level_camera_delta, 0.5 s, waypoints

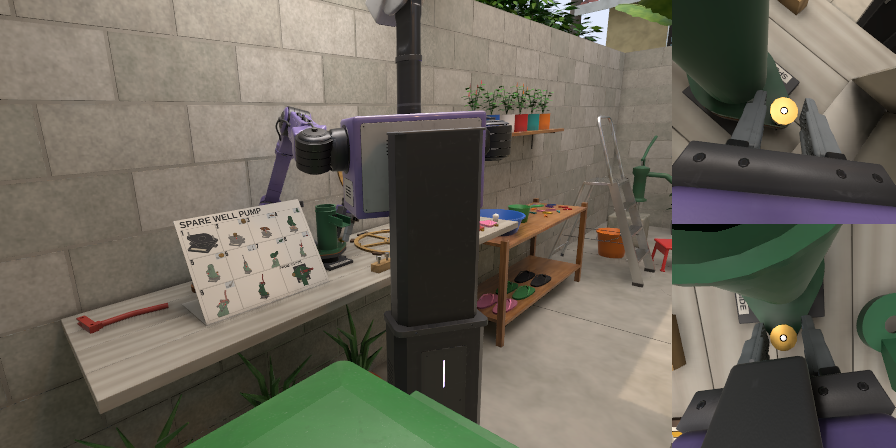R -1 397 1447, -30 90 -31, -73 0 69, 39. L -111 397 1349, 70 69 -20, -27 0 -96, 39. Base. Camera 1282, -1 23 97, 100 5 0

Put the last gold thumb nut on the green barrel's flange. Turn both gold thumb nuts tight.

R500500500499535500478 L499500500500536500478 B500500500
